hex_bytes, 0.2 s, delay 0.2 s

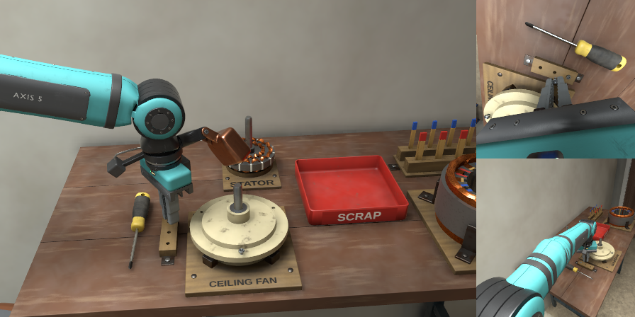R -143 582 725, 0 100 0, -60 0 80, 9. Camera 639, -1 53 84, 100 3 0

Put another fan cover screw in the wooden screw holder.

8187F183D800800800FF1
